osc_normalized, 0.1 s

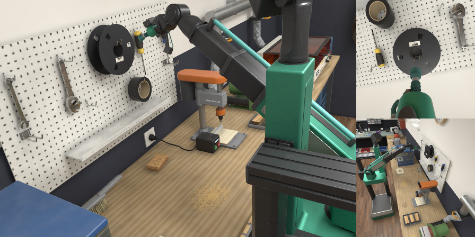R 162 774 642, 0 90 -44, -100 0 0, 40. Camera -778 -4 880, 74 51 -43, 53 -84 -10

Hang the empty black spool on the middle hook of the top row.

[0.001, -0.010, -0.001, 0.000, 0.000, 0.000, -1.00]
